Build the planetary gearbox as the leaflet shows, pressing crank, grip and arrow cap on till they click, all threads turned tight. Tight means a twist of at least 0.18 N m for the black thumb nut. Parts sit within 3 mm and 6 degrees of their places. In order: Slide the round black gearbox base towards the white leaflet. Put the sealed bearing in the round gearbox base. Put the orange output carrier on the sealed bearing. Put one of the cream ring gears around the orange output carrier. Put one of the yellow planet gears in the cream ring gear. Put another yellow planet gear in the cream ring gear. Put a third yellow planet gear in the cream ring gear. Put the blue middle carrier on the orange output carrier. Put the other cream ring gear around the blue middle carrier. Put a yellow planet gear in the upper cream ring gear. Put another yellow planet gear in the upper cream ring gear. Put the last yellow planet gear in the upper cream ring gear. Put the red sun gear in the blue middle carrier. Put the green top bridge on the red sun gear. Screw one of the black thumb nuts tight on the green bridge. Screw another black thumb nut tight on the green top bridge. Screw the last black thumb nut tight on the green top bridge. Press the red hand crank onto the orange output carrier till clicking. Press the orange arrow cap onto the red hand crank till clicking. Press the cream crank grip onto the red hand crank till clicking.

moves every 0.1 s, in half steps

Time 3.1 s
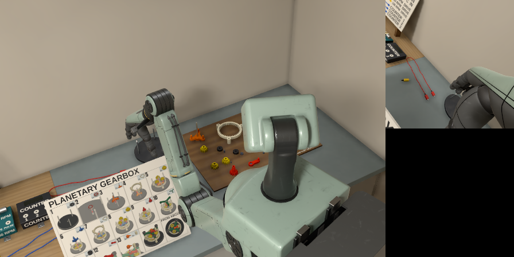C540 R436742533500600500435500576115t519487648i527625649m505626650r484626645e482755470

hold
R504502516498502504500
R511504542496506512500
R519508564492508520500
R523510574492510524500
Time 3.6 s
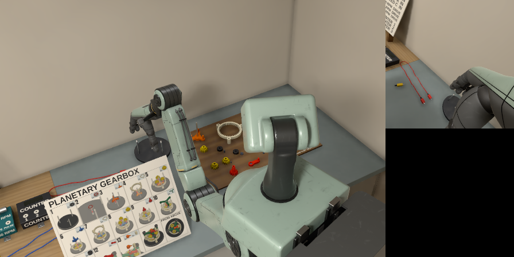C540 R438743543490599496438497579115t519487648i527625649m505626650r484626645e486754473

R525518575492510524500
R527528571492510524500
R531536565489510526500
R533542557487510528500
R535552551487510530500
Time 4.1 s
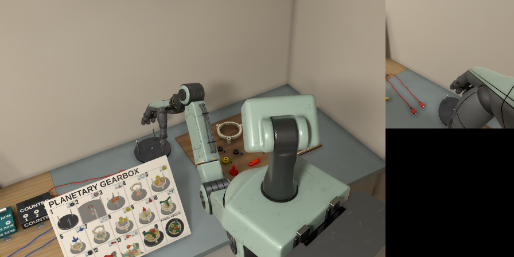C540 R445752561466593486447493584115t519487648i527625649m505626650r484626645e499753478

R539560549487508530500
R541566547487508530500
R541568547485508528500
R537562541487508526500
R529550531492506520500
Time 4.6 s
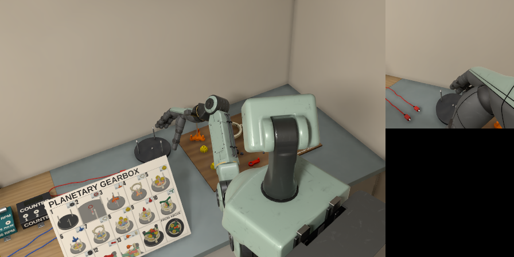C540 R454768573443579478454492589115t519487648i527625649m505626650r484626645e511754479

R518532518496504512500
hold
R500500500500502502500
R498500500500502500500
hold
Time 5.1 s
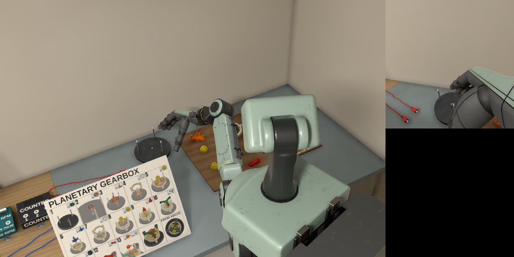C540 R455771575439576478456491590115t519487648i527625649m505626650r484626645e513754479

R500500500m500498500
Ri497500500m500477498r500488501
Ri495500500m501448482r500451492
Ri494500499m502437455r501431465
Ri495500499m502456451r503443438
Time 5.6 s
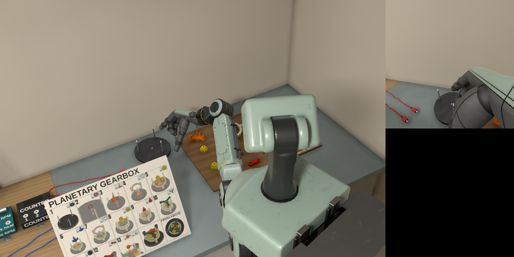C540 R455771575439576478456491590086t519487647i521622650m506561617r485561622e513755479

Rm502482466r502475447
hold
Rm500498492r501500492
Rm500500495
E509501
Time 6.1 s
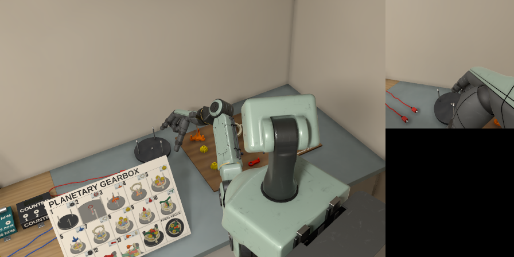C540 R455771575439576478456491590080t520487647i520620650m508552590r487548580e513755479

E531502
E563504
E596505
E623507
E638508
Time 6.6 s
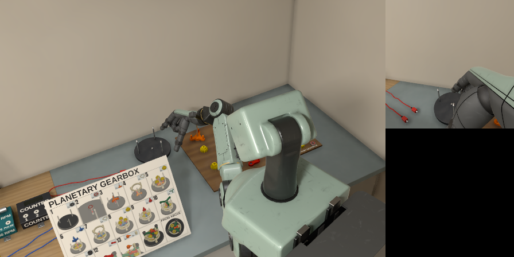C540 R455771575439576478456491590080t520487647i520620650m508553590r487548580e513755479

E639508
E628508
E604506
E571504
hold
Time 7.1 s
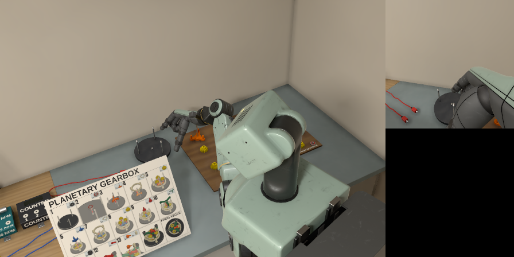C540 R455771575439576478456491590080t520487647i520620650m508553590r487548580e513755479

hold
hold
hold
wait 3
R497500499
R496500497
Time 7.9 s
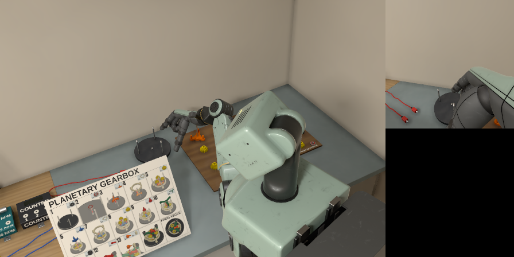C540 R455771574439576478456491590080t520487647i520620650m508553590r487548580e513755479

B500500499
B500500498
R497500499500498500500 B500500497
R495500498 B500500496
R493498499 B500500496
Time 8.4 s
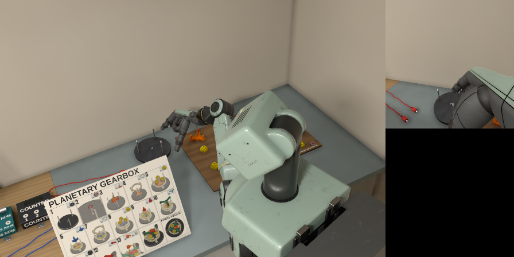C540 R456771575439576478456491590080t520487647i520620650m508553590r487548580e513755479

R492500498 B500500496
R489500497500498500500 B500500495
R488500495 B500500494
R487498493500498500500 B500500494
R484500493500498500500 B500500494
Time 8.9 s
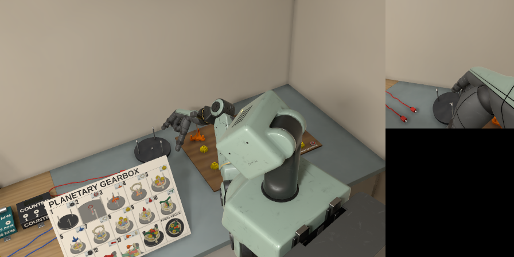C540 R456771575439576478457491590080t520487647i520620650m508553590r487548580e513755479

R483500494500498500500 B500500493
R483500494500496500500 B500500492
R480500493 B500500491
R479500491500498500500 B500500491
R478500490500496500500 B500500491
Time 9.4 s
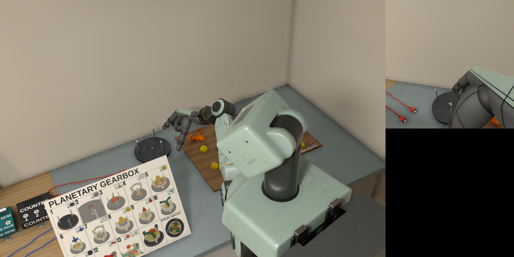C540 R457771575439576479457491590080t520487647i520620650m508553590r487548580e514755479

R473500490500496500500 B500500490
R471500492500496500500 B500500489
R472500489500496500500 B500500489
R472500489500496500500 B500500489
R471500488500496500500 B500500488
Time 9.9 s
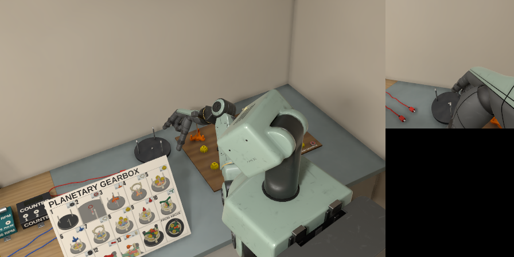C540 R458771576439577479457491590080t520487647i520620650m508553590r487548580e515755480

R468498488500494500500 B500500487
R465500487500494500500 B500500487
R465500488500496500500 B500500486
R464500486500496500500 B500500486
R462500485500494500500 B500500485
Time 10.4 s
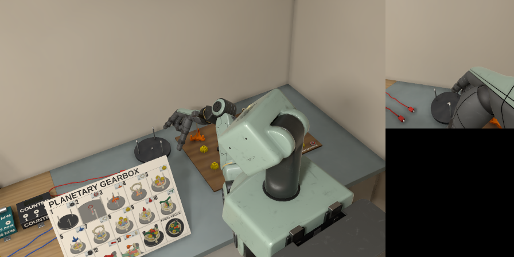C540 R458771576439577479458491590080t520487647i520620650m508553590r487548580e515756480

R461500484500494500500 B500500485
R458500484498494501500 B500500484
R458500485500494500500 B500500484
R456500484500492500500 B500500483
R455500483501492502500 B500500483
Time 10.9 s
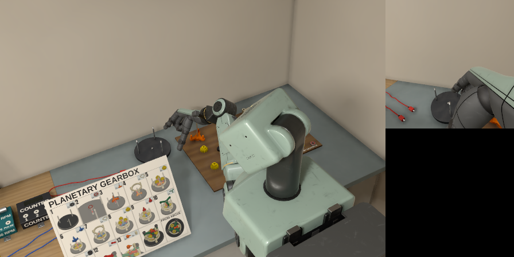C540 R459771576439576478457492590080t520487647i520620650m508553590r487548580e516756480

R455498483501494502500 B500500483
R452500481500494500500 B500500482
R452500481500492500500 B500500482
R448498482500492500500 B500500481
R448498483500492500500 B500500481
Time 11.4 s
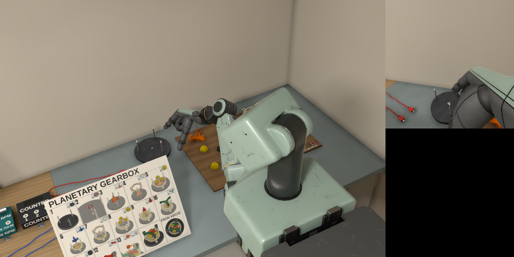C540 R458771576439577479458491590080t520487647i520620650m508553590r487548580e517757480

R448500481500492500500 B500500480
R449500480500492500500 B500500480
R447500479500492500500 B500500480
R443498479499492501500 B500500480
R441500478499492501500 B500500479
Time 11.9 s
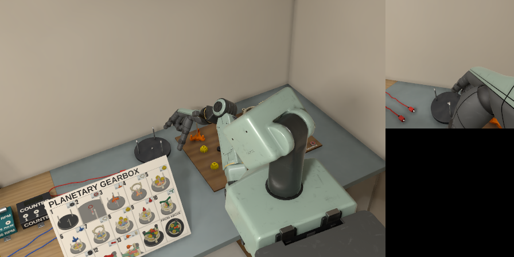C540 R458771576439576478458491590080t520487647i520620650m508553590r487548580e517757480

R444500479500492500500 B500500478
R445500479500492500500 B500500478
R441498477500492500500 B500500478
R439500477500490500500 B500500478
R437500477500490500500 B500500478
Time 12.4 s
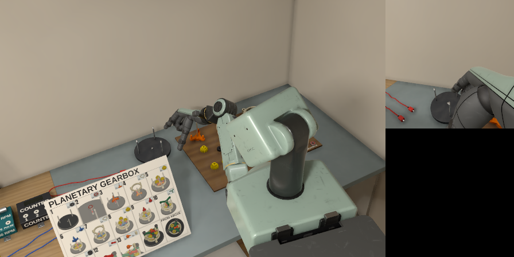C540 R459771576439577479458492590080t520487647i520620650m508553590r487548580e518757481

R438500476500490500500 B500500478
R439500476500490500500 B500500477
R437500475500492500500 B500500476
R436500477502492501500 B500500476
R437500476501490503500 B500500477
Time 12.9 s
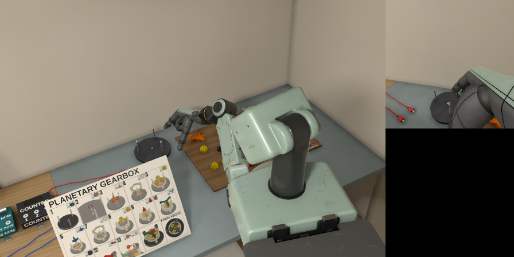C540 R458771576439577479458491590080t520487647i520620650m508553590r487548580e519758481

R434500474499490502500 B500500477
R434500475500490500500 B500500476
R434500474500490500500 B500500475
R434498475500490500500 B500500475
R434498475500490500500 B500500476
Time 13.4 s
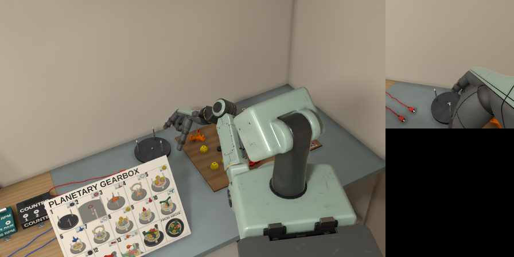C540 R458771576439577479457491590080t520487647i520620650m508553590r487548580e520758481

R433500474500490500500 B500500476
R430500474500490500500 B500500475
R433500474500490500500 B500500475
R433500474499490502500 B500500475
R431500472499490502500 B500500475
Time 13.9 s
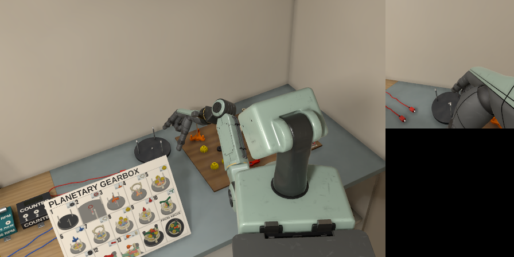C540 R458771575439576478457491590080t520487647i520620650m508553590r487548580e521758481

R431500474500490500500 B500500475
R431498473500490500500 B500500475
R431498473500490500500 B500500475
R431500474500490500500 B500500475
R431500473500490500500 B500500475
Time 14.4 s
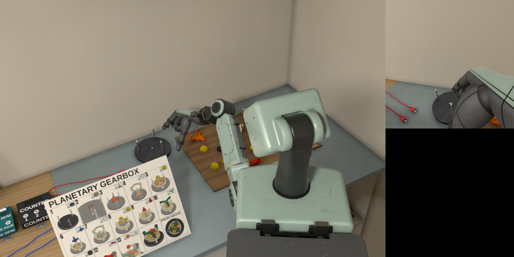C540 R457771575439576478457492590080t520487647i520620650m508553590r487548580e521757481

R431498473500490500500 B500500475
R431498472500488500500 B500500475
R431500472500488500500 B500500475
R430500473500490502500 B500500475
R432500473500490502500 B500500475
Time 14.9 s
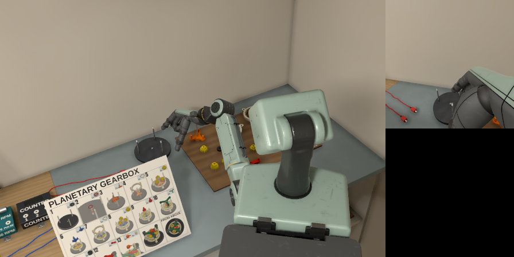C540 R456771575439576478457492590080t520487647i520620650m508553590r487548580e522756481

R432500472500490500500 B500500475
R431500472500490500500 B500500475
R431500473500490500500 B500500476
R433500472500490500500 B500500476
R432498472502490500500 B500500476
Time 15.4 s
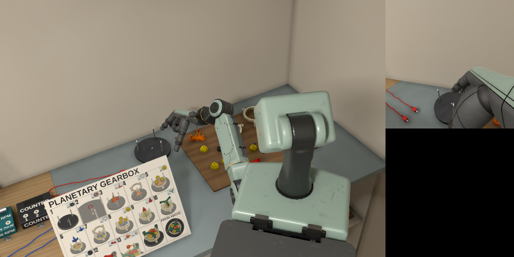C540 R455771575440577478456492590080t520487647i520620650m508553590r487548580e522756481

R434498473502490500500 B500500476
R433500474500490500500 B500500476
R435500474498490502500 B500500476
R434500473500490502500 B500500476
R434500474500490500500 B500500477
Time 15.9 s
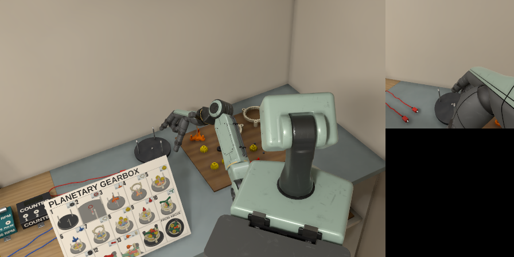C540 R454771574439576477456491589080t520487647i520620650m508553590r487548580e523755481

R435498473500490500500 B500500477
R435498475500490500500 B500500477
R436500474500492500500 B500500477
R438500475500492500500 B500500478
R439500474500490500500 B500500478
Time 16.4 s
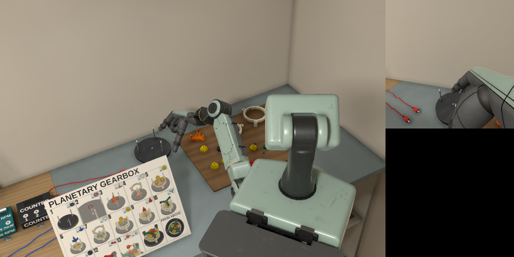C540 R453771574440577477455492589080t520487647i520620650m508553590r487548580e523754480

R439498475500490502500 B500500479
R438500476500492502500 B500500479
R440500474500492500500 B500500479
R443500475500490500500 B500500479
R443500476500490500500 B500500480
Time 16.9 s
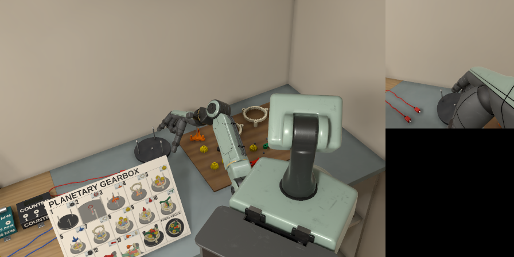C540 R452771573440576477455491589080t520487647i520620650m508553590r487548580e523752480

R445500478500492500500 B500500480
R444498477500492500500 B500500480
R446498477500492500500 B500500480
R445498478500492500500 B500500481
R447500479500492500500 B500500482
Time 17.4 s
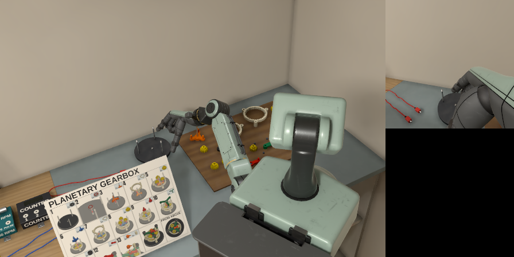C540 R451771573440577476454492588080t520487647i520620650m508553590r487548580e523751480

R448500477500492500500 B500500482
R450500477501492502500 B500500482
R452500479501494502500 B500500483
R452500480500494500500 B500500484
R453500480500492500500 B500500484
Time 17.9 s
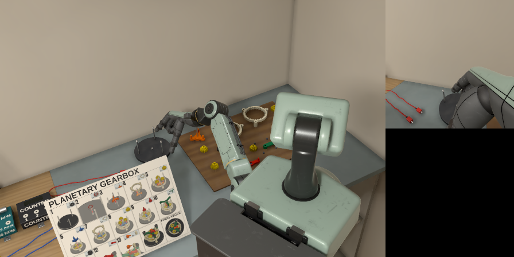C540 R450771573440576476454491588080t520487647i520620650m508553590r487548580e523750480

R455498480500492500500 B500500484
R457498482500494500500 B500500485
R457498482500494500500 B500500485
R459500482500494500500 B500500485
R460500482500494500500 B500500486
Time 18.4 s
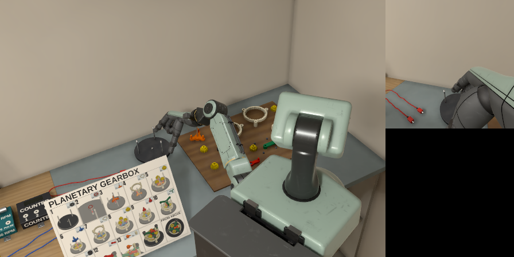C540 R449771572440576476453492588080t520487647i520620650m508553590r487548580e523748480

R460500482500494500500 B500500487
R462500484500494500500 B500500488
R464500483500494500500 B500500488
R467498484500494500500 B500500488
R467498487 B500500488
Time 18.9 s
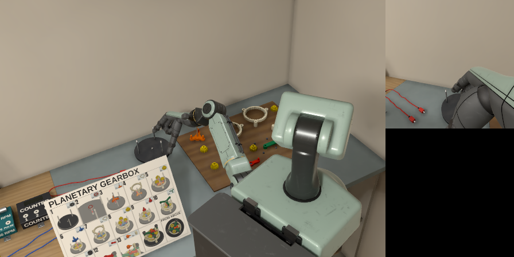C540 R448771572441577475453492588080t520487647i520620650m508553590r487548580e523747480

R467500487501496502500 B500500489
R469500486501494502500 B500500490
R471498487500496500500 B500500491
R471498488500496500500 B500500491
R473500487500496500500 B500500491
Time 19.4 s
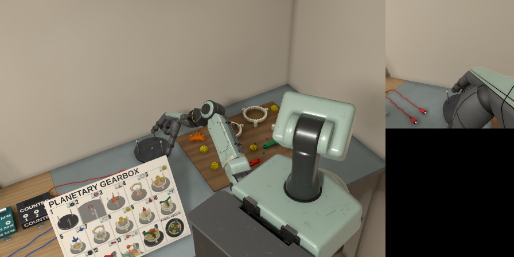C540 R447771571440576475452491587080t520487647i520620650m508553590r487548580e522746479

R477500490500496500500 B500500492
R479500491 B500500493
R478500489500498500500 B500500494
R478500489500496500500 B500500494
R482498492 B500500494
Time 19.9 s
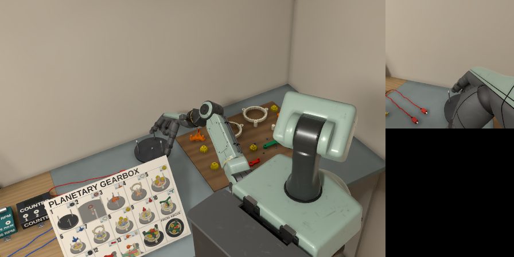C540 R445771570441576475452491587080t520487647i520620650m508553590r487548580e522745479

R487498493500498500500 B500500495
R487500493500498500500 B500500496
R484500493500498500500 B500500496
R487500494500498500500 B500500497
R491500496500498500500 B500500497
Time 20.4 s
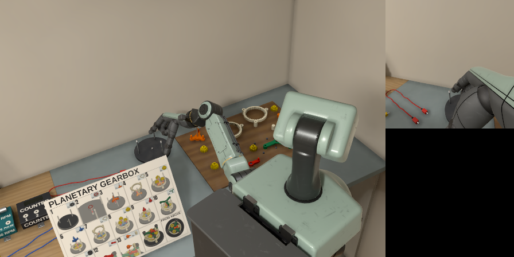C540 R445771570441576474451491587080t520487647i520620650m508553590r487548580e522745479

R494500497
R494500497
R493500495500498500500 B500500500
R524500509500504500500
R560500523500510500500
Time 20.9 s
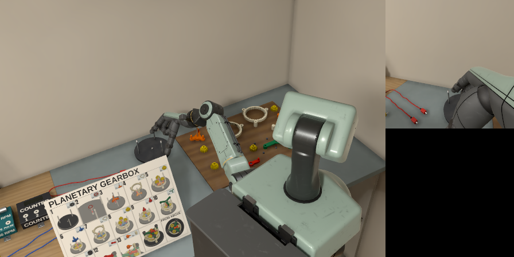C540 R448771571440577476453491588080t520487647i520620650m508553590r487548580e522745479

R568500525500510500500 B501500500
R536498514 B502500500
R506498503 B503500500
R494498497 B503500500
R493500495 B503500500
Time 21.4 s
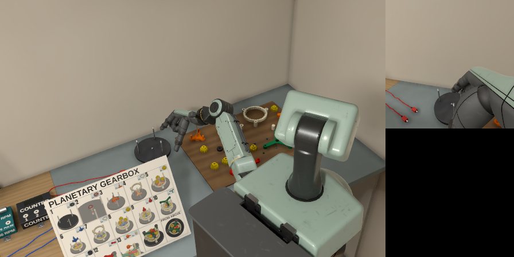C540 R455771575440576478456491589080t520487647i520620650m508553590r487548580e527746480

R494500494 B504500500
R493498492 B505500500
R491500493 B506500500
R490502492 B506500500
R490500492 B506500500
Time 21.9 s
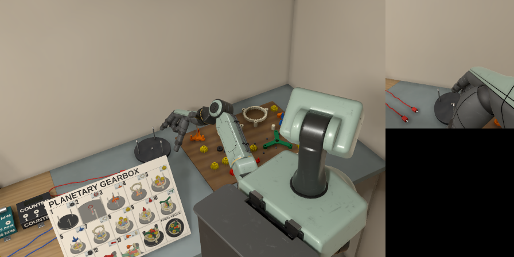C540 R455771574440577478456491589080t520487647i520620650m508553590r487548580e528748480

R489500490 B507500500
R488500491 B508500500
R488500491 B508500500
R487498489 B509500500
R486498488 B509500500
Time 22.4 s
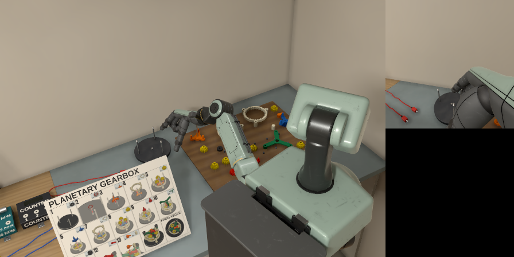C540 R455771574440577478456491589080t520487647i520620650m508553590r487548580e530750481

R484500489 B510500500
R484500489 B510500500
R485500486 B511500500
R485500486 B511500500
R482498485 B511500500
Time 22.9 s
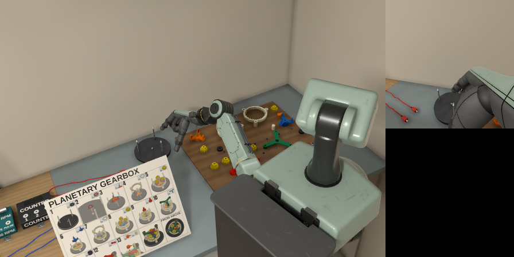C540 R455771575440577478456491589080t520487647i520620650m508553590r487548580e533752482

R480498486 B512500500
R479500484 B513500500
R479500484 B513500500
R481502483 B513500500
R478500483 B514500500
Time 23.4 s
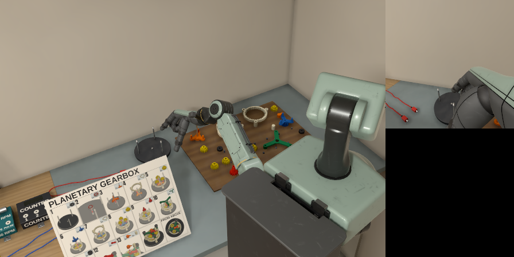C540 R455771574440577478456491589080t520487647i520620650m508553590r487548580e535755484

R478498483 B514500500
R478500483 B514500500
R478500483 B515500500
R475498482 B515500500
R477500481 B515500500
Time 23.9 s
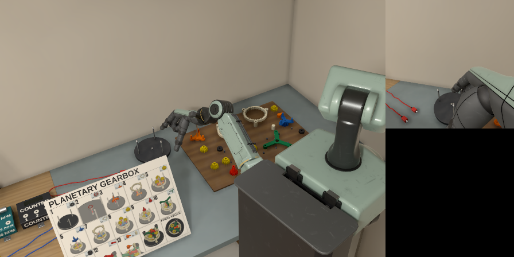C540 R455771575440577478456491589080t520487647i520620650m508553590r487548580e539757486

R474500480 B516500500
R474498480 B516500500
R477500481 B516500500
R474500480 B516500500
R474500480 B517500500
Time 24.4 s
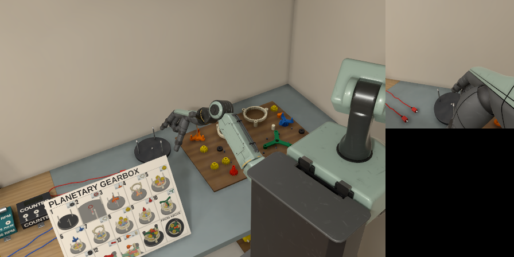C540 R455771575440576478456491589080t520487647i520620650m508553590r487548580e543758489

R474500480 B517500500
R473500478 B517500500
R473500478 B517500500
R474500480 B517500500
R473498478 B517500500
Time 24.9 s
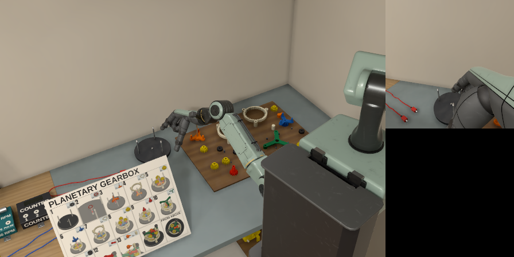C540 R455771575440577478456491589080t520487647i520620650m508553590r487548580e547760491

R473498478 B517500500
R473500478 B517500500
R473500478 B517500500
R474500480 B517500499
R472500479 B518500499
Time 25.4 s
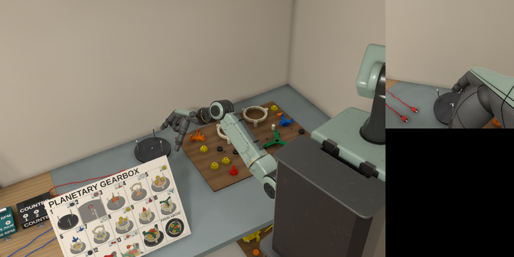C540 R456771575440577478456491589080t520487647i520620650m508553590r487548580e551761494

R473500478 B518500500
R474500480 B517500500
R473500479 B517500500
R473498479 B517500500
R474498480 B517500500
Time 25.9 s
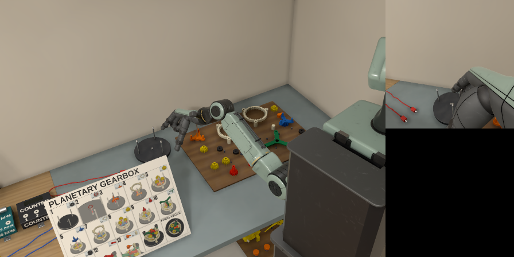C540 R456771575440577478456491589080t520487647i520620650m508553590r487548580e555761497

R474500480 B516500500
R474500480 B516500500
R473500479 B517500500
R474500480 B517500500
R477500481 B516500500
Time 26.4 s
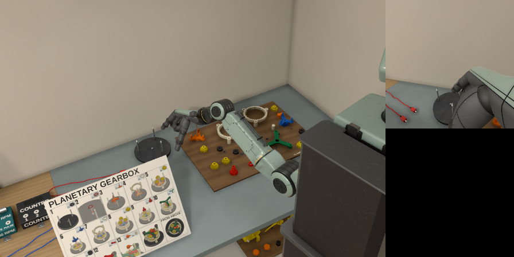C540 R456771575440576478456491589080t520487647i520620650m508553590r487548580e559761500

R477498481 B515500500
R474498480 B515500500
R475500482 B515500500
R478500483 B515500500
R479500484 B514500500
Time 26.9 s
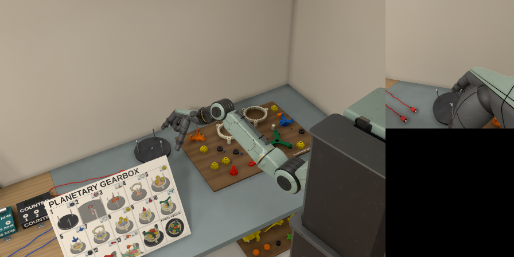C540 R456771576440577478456491589080t520487647i520620650m508553590r487548580e562761503

R478500483 B514500500
R477500481 B514500500
R480498482 B514500500
R482498485 B513500500
R480500486 B512500500
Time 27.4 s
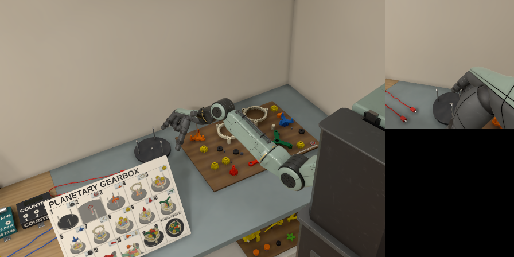C540 R456771575440576478456491589080t520487647i520620650m508553590r487548580e565760505

R480500486 B512500500
R482500485 B512500500
R485498486 B511500500
R485498486 B510500500
R483498487 B510500500
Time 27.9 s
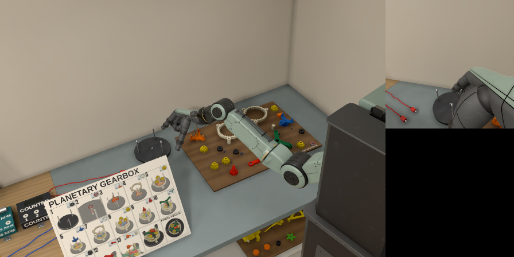C540 R456771575440576478456491589080t520487647i520620650m508553590r487548580e568759508

R484500489 B510500500
R487500489 B510500500
R487500489 B509500500
R487500489 B508500500
R488500491 B507500500
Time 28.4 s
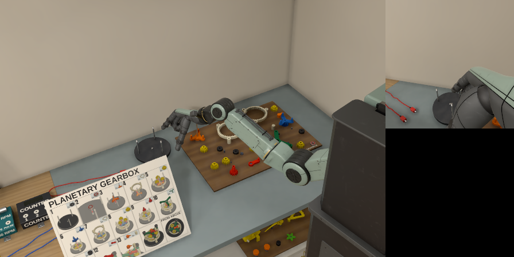C540 R456771576440577478456491589080t520487647i520620650m508553590r487548580e570758509

R490500492 B507500500
R490500492 B507500500
R491500493 B506500500
R491498493 B505500500
R493500492 B505500500
